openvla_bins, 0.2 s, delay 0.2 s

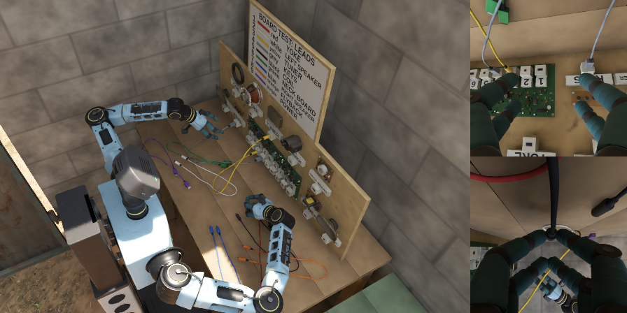R 62 183 1523, -47 -18 87, -83 42 -37, 9, tips 18 -9 131, 19 16 131, -19 5 131, -19 -7 130. L -85 -124 1662, 68 30 66, -31 -71 63, 65, tips 19 40 131, 19 -41 131, -19 -41 131, -19 40 131. Base. Camera 1318, 0 -66 -75

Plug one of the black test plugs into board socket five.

123 126 124 128 130 131 0 128 129 127 128 126 127 128 125 126 128 130 127 128 128 128 128 128 128 149 128 128 128 128 128 128 128 128 128 128 128 128 128 128 128
